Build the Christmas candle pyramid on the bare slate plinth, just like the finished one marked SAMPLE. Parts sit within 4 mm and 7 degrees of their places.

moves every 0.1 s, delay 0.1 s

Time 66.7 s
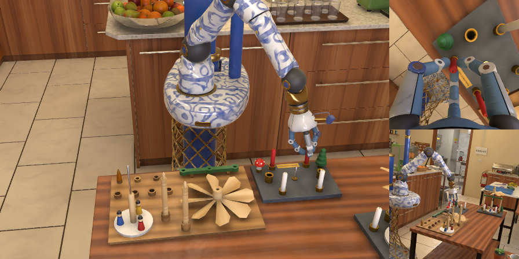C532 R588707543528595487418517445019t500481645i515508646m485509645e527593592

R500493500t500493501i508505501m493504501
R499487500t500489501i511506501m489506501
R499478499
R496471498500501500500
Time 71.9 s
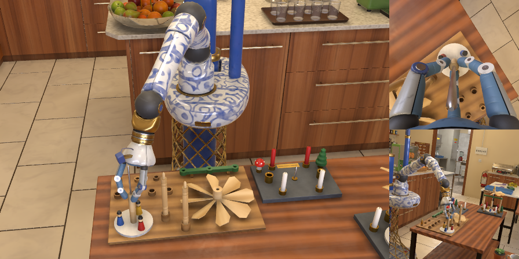C532 R453699478480589460445523580015t500484647i513507647m487508647e492606572

R500487500
R500481501
R500476504500499500500
R502474514501496500500t500518490i477486483m522488485
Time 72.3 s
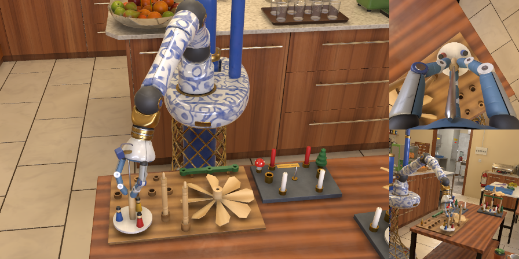C532 R453694479480589460445523580013t500485646i512507647m487507646e493604573

R505475526502493500500t500520489i474484481m524486483
R512478537502490501500t500522487i472483478m527485480
R519483543502488501500
R529486542501486501500
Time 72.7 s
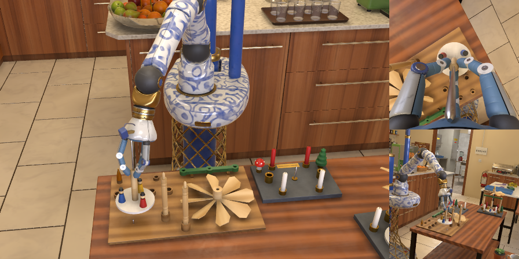C532 R456684489483590460437522574013t500485646i512507646m487507646e493593583

R538489536500485501500
R546492528499484501500
R550493521499484501500
R551493516499484500500
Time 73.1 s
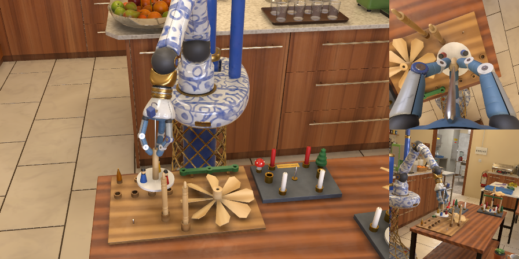C532 R471678504490589455422521558013t500485646i512507646m487507646e495582600

R553493513499483499500
R552493511500483499500
R553493510501483499500
R553493509501483498500
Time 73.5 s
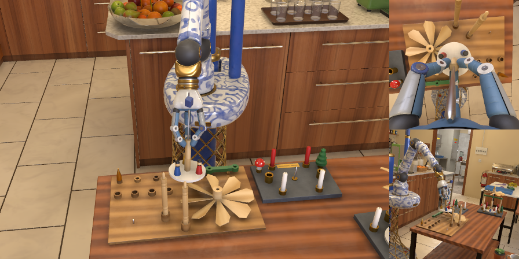C532 R494675511501588453410521537013t500485646i512507646m487507646e498577609

R553493509500483498500
R552493509501483498500
R552493508501483498500
R552493508502483498500
